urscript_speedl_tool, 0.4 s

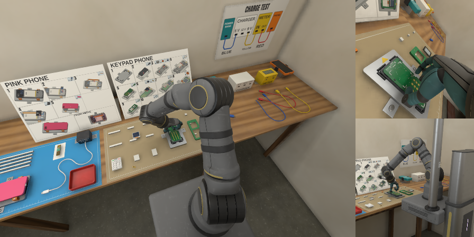R -23 664 453, -1 100 1, 93 0 36, 23, tips 14 14 91, 14 63 92, 6 36 62. Base. Camera 692, 0 78 62, 100 0 0

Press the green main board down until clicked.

speedl(in_tool([-0.005, -0.001, 0.011, 0.00, 0.00, 0.00]), a=5)
rq_move(197)
set_thumb([-0.001, -0.002, -0.001])
set_index([-0.001, -0.002, 0.001])
set_middle([0.000, 0.000, 0.002])
set_base([0.000, 0.000, 0.000])
